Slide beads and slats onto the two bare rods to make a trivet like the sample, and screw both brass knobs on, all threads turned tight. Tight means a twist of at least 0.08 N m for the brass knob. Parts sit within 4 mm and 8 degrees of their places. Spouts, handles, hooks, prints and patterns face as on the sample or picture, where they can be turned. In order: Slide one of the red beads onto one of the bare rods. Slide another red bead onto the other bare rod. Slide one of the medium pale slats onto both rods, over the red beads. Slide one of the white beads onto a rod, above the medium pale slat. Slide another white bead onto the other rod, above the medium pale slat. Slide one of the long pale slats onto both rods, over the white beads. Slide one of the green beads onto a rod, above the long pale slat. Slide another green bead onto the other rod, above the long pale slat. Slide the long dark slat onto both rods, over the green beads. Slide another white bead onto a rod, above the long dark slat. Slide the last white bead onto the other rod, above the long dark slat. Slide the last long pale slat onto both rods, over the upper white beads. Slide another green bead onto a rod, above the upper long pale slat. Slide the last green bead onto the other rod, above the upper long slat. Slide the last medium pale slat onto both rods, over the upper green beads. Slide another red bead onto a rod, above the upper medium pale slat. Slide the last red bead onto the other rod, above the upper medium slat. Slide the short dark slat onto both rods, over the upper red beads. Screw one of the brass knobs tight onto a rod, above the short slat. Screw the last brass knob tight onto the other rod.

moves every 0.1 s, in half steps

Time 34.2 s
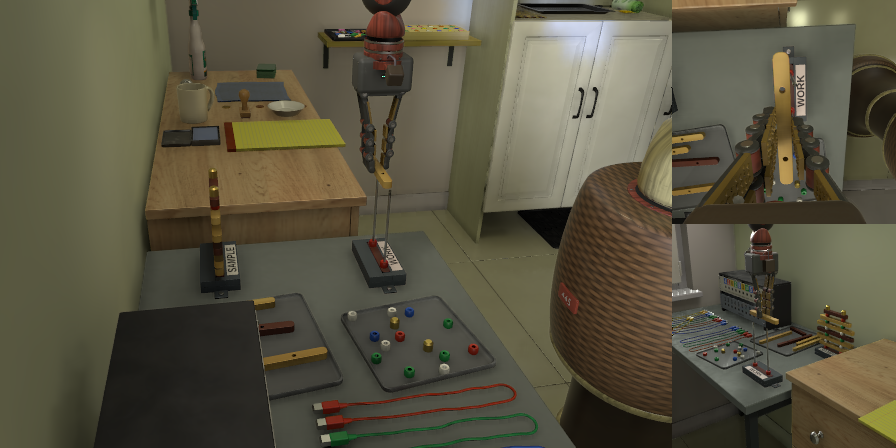C528 R524594495500600500598500521015e602457480

R500498497
hold
hold
hold
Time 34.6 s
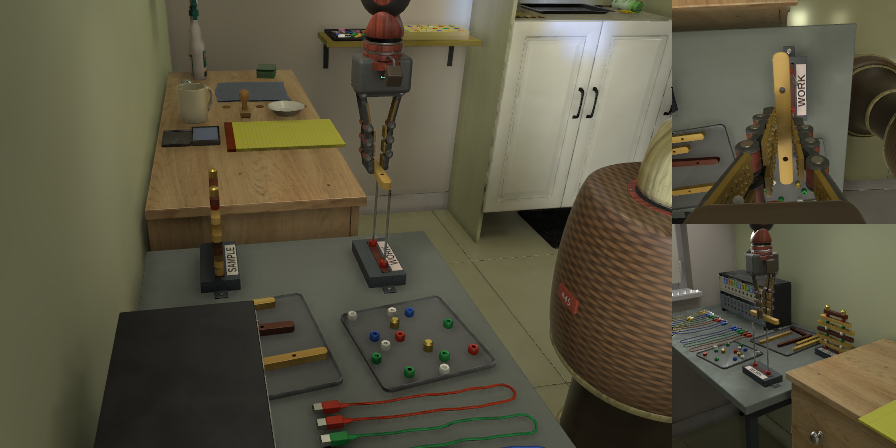C528 R523594495500600500598500521015e602457480

R513498503
R521502504
R523508502
R517514502
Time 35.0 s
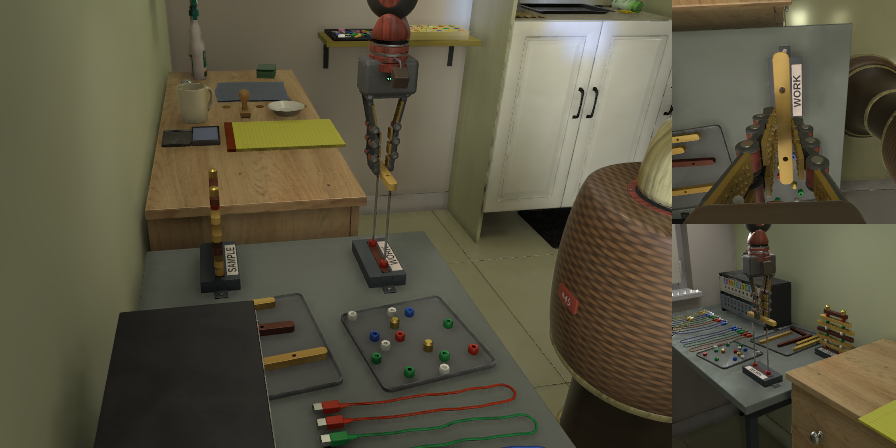C528 R526595495500600500598500521015e603457480

R511516501
R506516501
R503514500
R503518500
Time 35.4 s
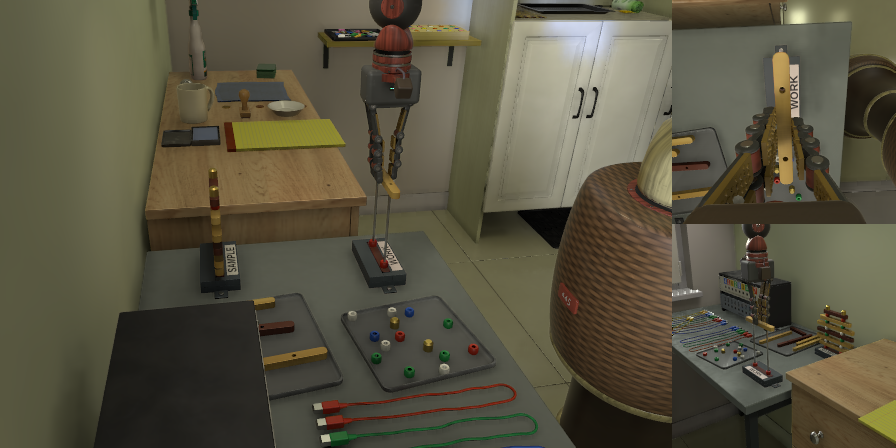C528 R527599496500600500598500521015e602458480

R503530500
R502546499
R504572499
R502584499
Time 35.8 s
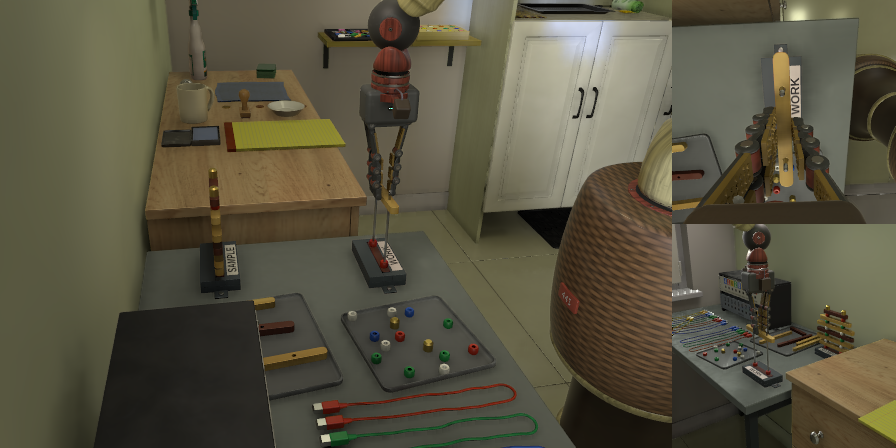C528 R527607496500600500598500521015e596462482

R502588499
R503584500
R504570499
R504556499
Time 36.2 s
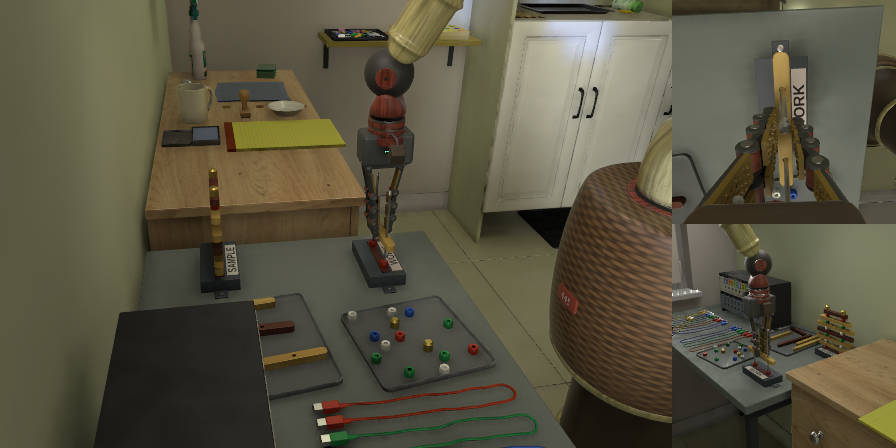C528 R527627496501600500598499521015e585472484

R502536499
R502520499498500501511
R502506499
hold
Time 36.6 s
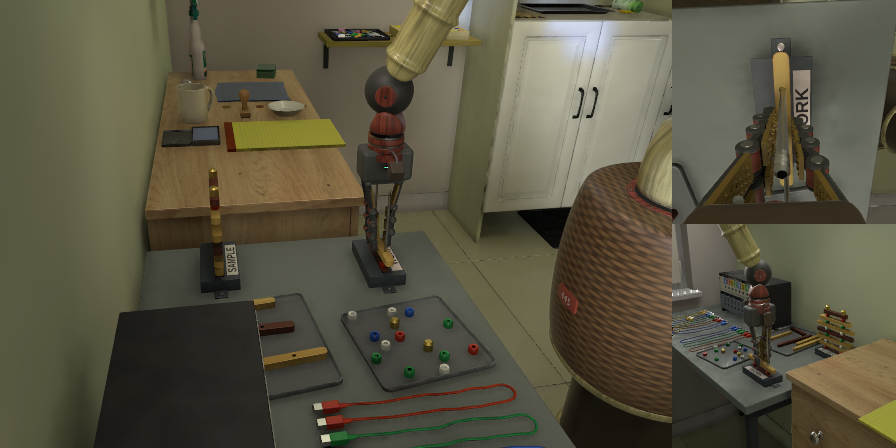C528 R527633496500600500598500521015e582476485

hold
hold
hold
hold
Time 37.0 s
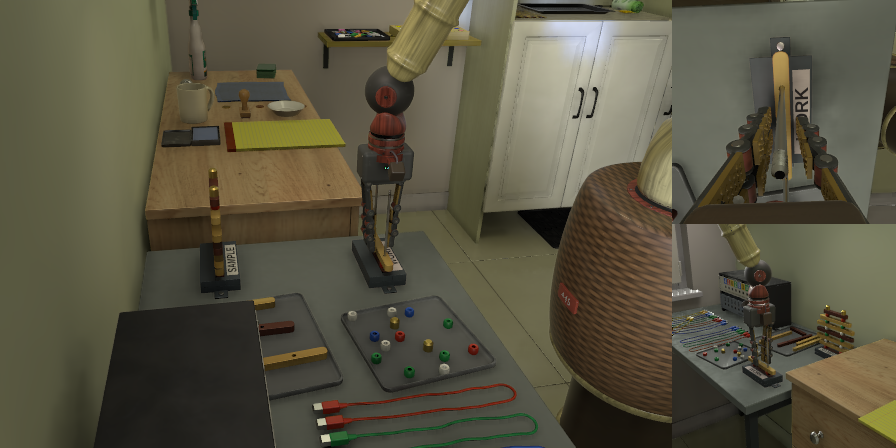C528 R527633496500600500598500521026e582476485

hold
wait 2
R503484500
R503466500
R502436499
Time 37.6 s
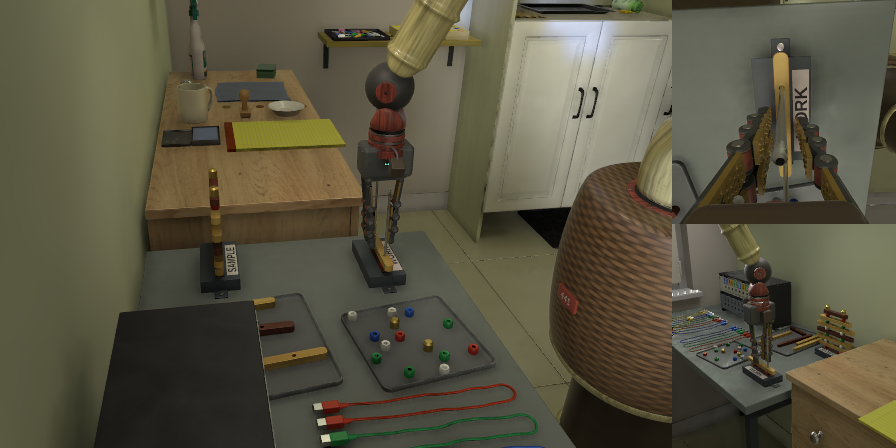C528 R527631496500600500598500521026e584474484

R502412499
R502394499
R502386499
R500382497
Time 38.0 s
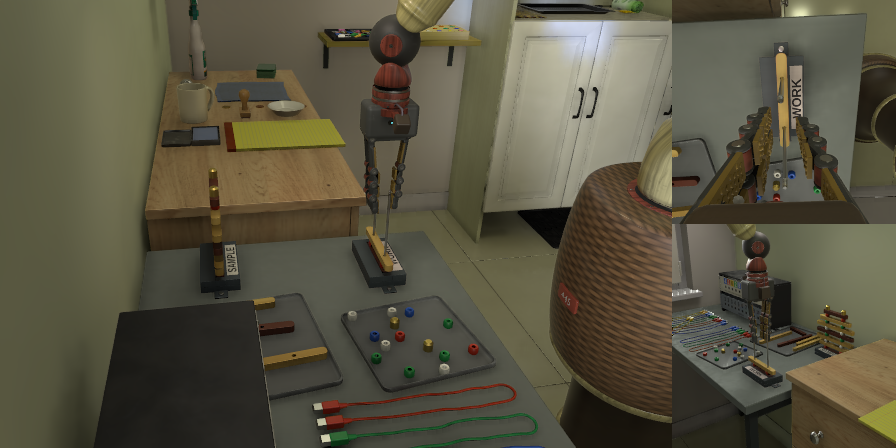C528 R527613496499600500598501521026e596462482

R504386489
R513410456502496499500
R522438420502492499500
R529468394499490498500
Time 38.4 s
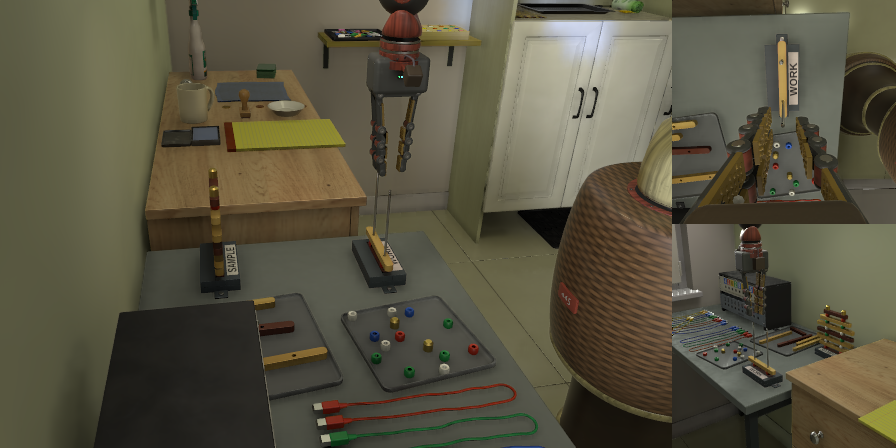C528 R529592490499600500597501523026e609454476

R530486388499488498500
R532496387499488498500
R532498387499488498500
R533500388499488498500
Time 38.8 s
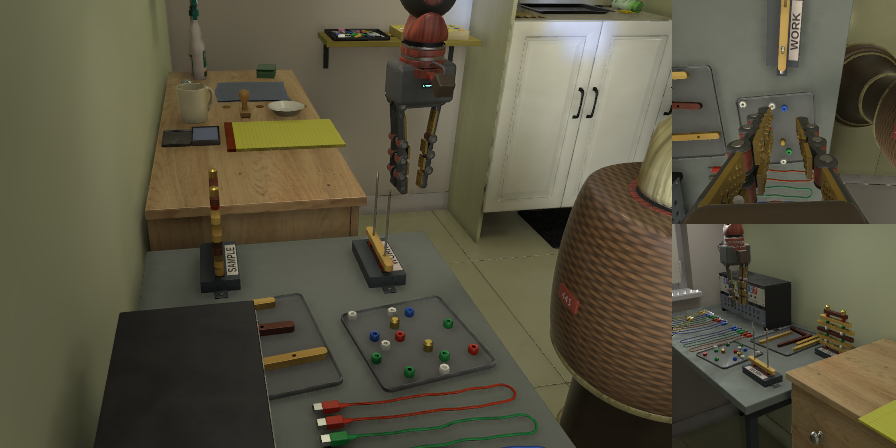C528 R536590463500600501595500532026e615451468

R533500388497488500500
R533502388497486500500
R532510391497486500500
R529534399497488500500
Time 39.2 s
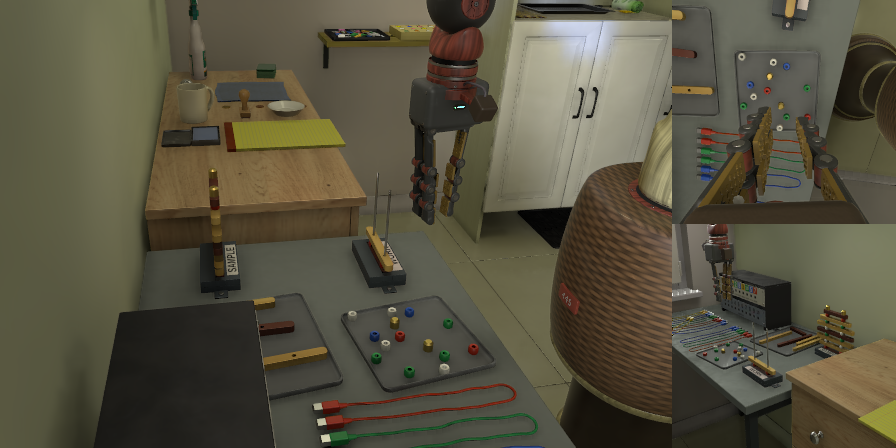C528 R543591440500600501591500541026e617451461

R525560410497488500500
R520582430497488500500
R515596446497488500500
R513608466497488500500
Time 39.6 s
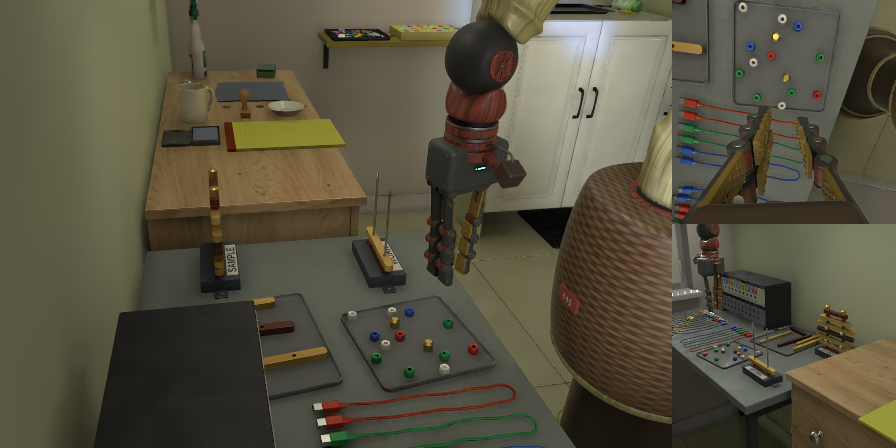C528 R546604425500600501588500547026e608458451

R511612478497488500500
R507606489497490500500
R503594495498494501500
R502568499497496503500
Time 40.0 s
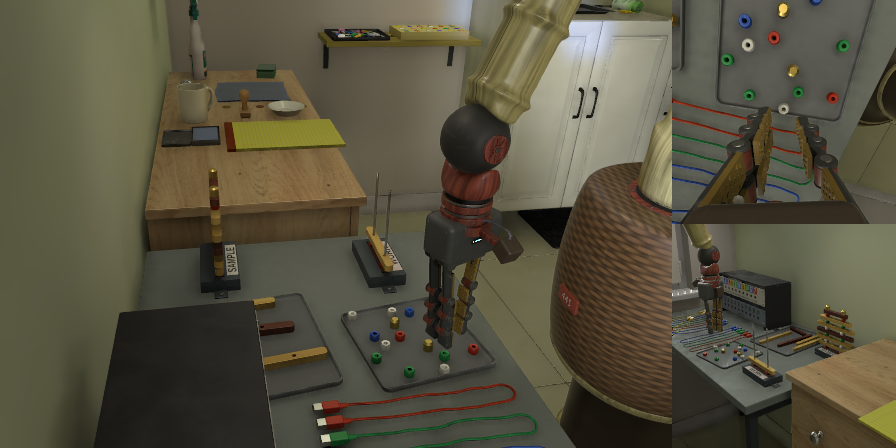C528 R547627420501600501584499554026e595470443

R504542502
R503518503
hold
hold
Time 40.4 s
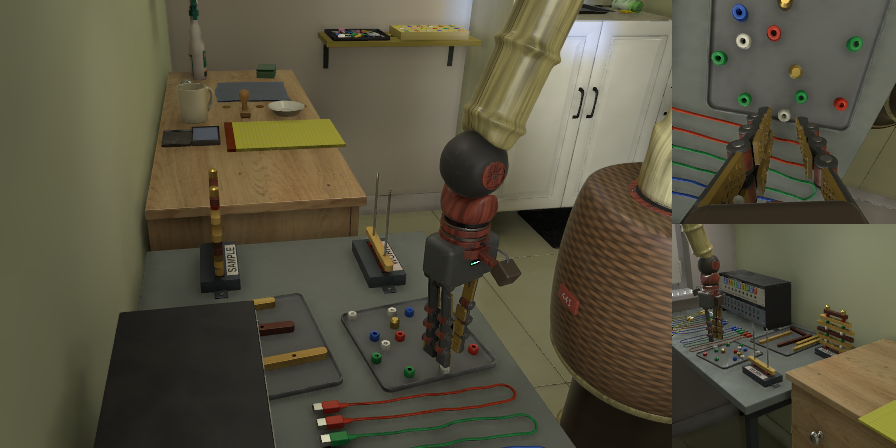C528 R548635420500600500583500555026e592473442

hold
hold
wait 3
R503504503
R503512503
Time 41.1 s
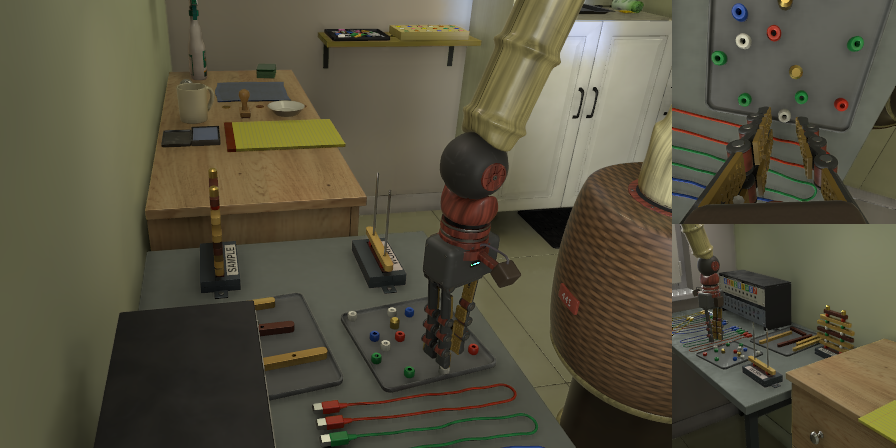C528 R548636420500600500583500555026e592474442

R502522506
R501528504
R503526503
R501516502
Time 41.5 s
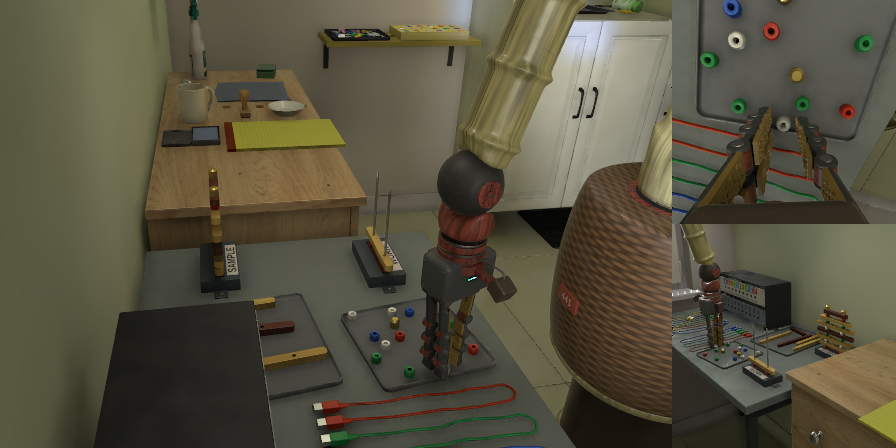C528 R548641421500600500583500555026e588478440

hold
hold
R501496502500500500474
R501498502
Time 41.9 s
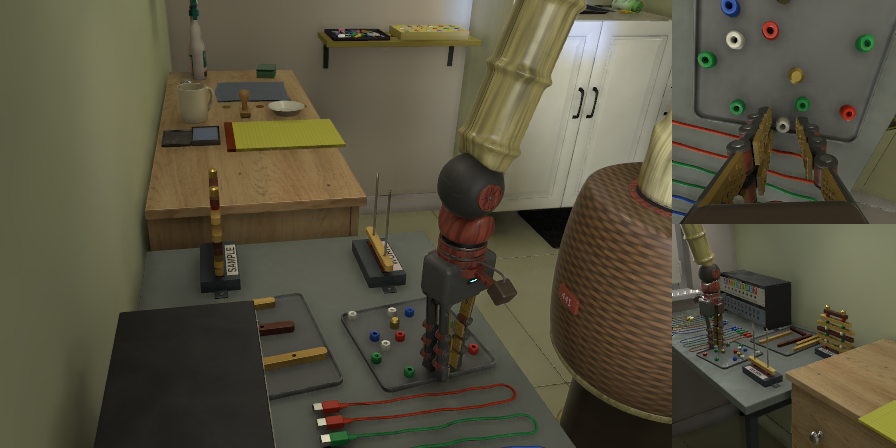C528 R548642421500600500583500555026e588479440

R501498502
hold
hold
hold
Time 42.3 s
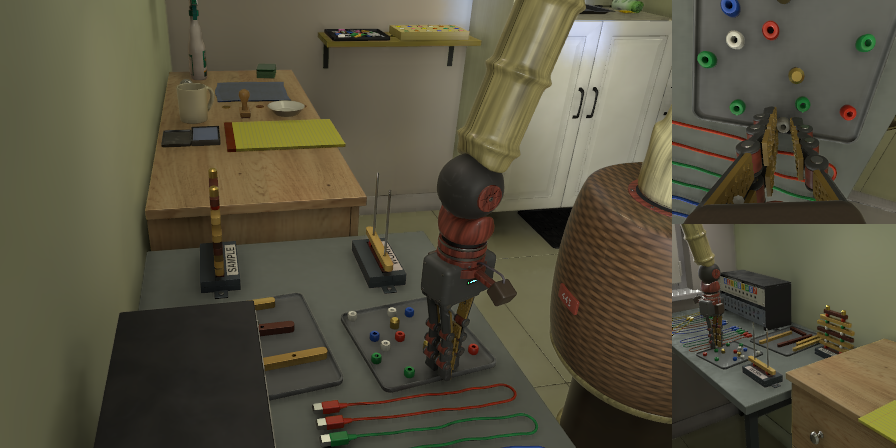C528 R548643421500600500583500555014e588479440

hold
hold
hold
hold
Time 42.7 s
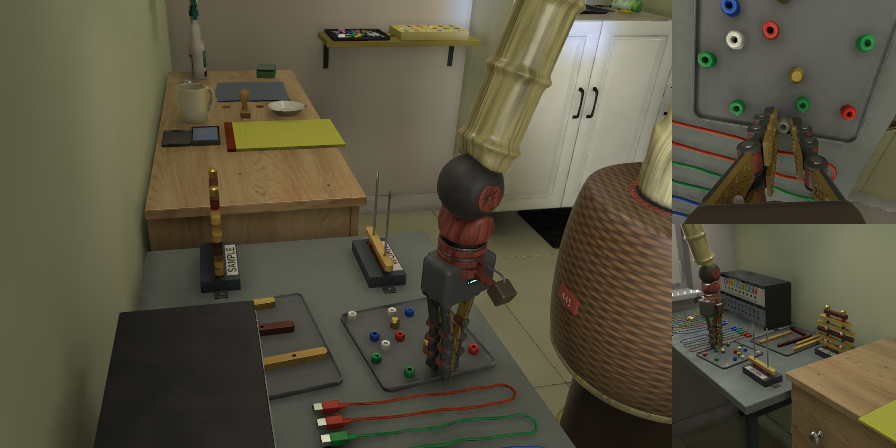C528 R548643421500600500583500555013e588479440

R501484502
R501468502
R501442504500498500500
R500420510500492500500
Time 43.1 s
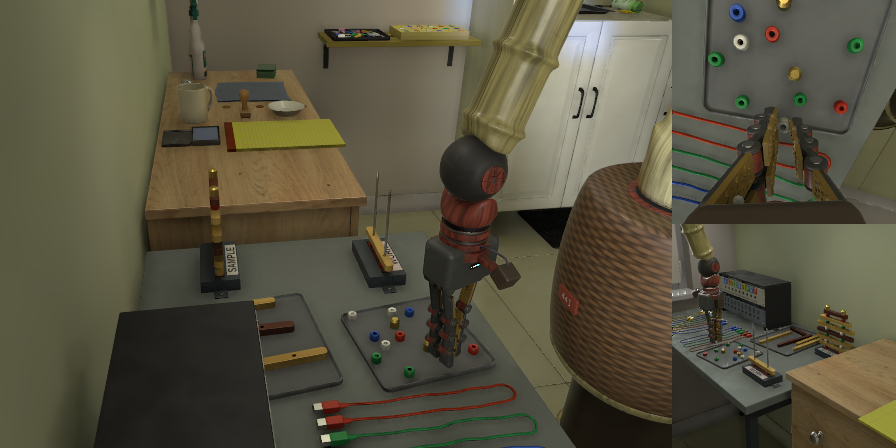C528 R548634421500600500583500556013e591474442

R495408517500480500500
R495410525500470500500
R492416535502464499500
R488422543502462499500
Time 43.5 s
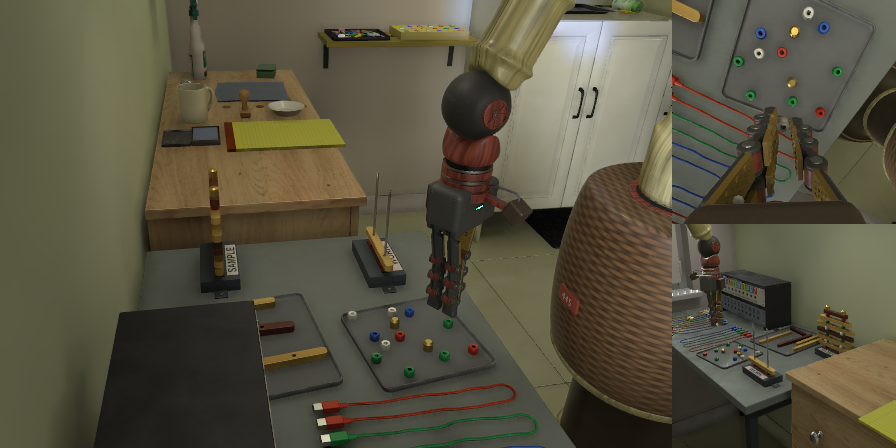C528 R546616427499600500568501573013e602463449

R485430551502462499500
R486436558502462499500
R483444565500462500500
R483450571500462500500
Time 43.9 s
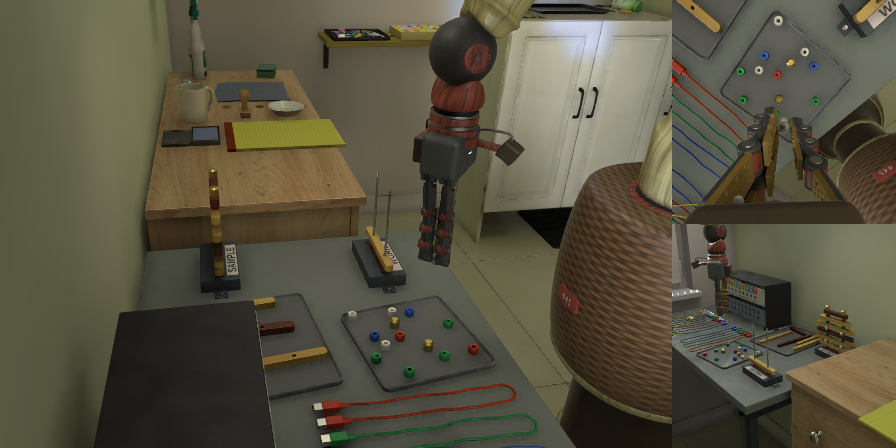C528 R543604439499600499546501589013e609456458

R481456575502462499500
R479462579502462499500
R478468580503462500500
R479472582501462502500
